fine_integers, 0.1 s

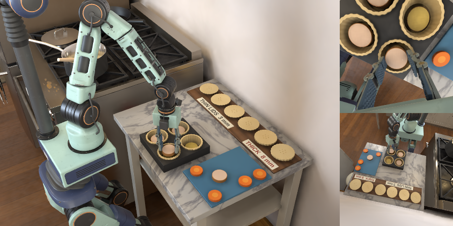R 302 -151 871, 0 0 -100, 65 -76 0, 53. Base. Camera -293 -1140 1941, 41 67 -62, 83 -55 -4
30159,-15056,87123,29435,10918,-56,5272,0,0,0

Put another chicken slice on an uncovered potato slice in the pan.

30159,-15056,86923,29371,10868,-5,6772,3,-7,0
